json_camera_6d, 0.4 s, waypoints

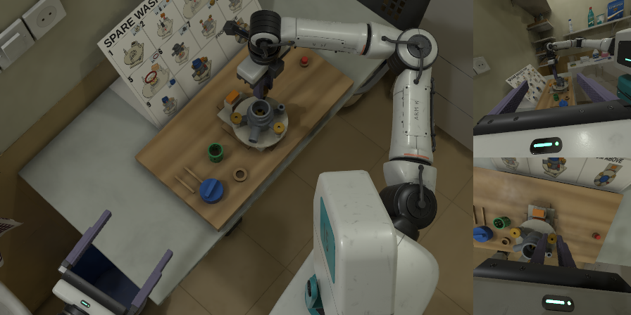R 63 -163 1511, 2 36 93, 66 -71 26, 24. L -188 149 1195, 52 -77 36, 85 52 -12, 128. Camera 1493, -2 -36 -93
{"right": {"position": [0.063, -0.163, 1.511], "rotation": [-0.755, -0.604, 0.254, 0.655, -0.709, 0.260], "gripper": 0.024}, "left": {"position": [-0.188, 0.149, 1.195], "rotation": [0.094, -0.364, -0.927, 0.847, 0.519, -0.118], "gripper": 0.128}}

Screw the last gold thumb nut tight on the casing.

{"right": {"position": [0.063, -0.163, 1.511], "rotation": [0.019, -0.933, 0.358, 0.999, 0.009, -0.031], "gripper": 0.000}, "left": {"position": [-0.188, 0.149, 1.195], "rotation": [0.094, -0.363, -0.927, 0.845, 0.521, -0.118], "gripper": 0.128}}
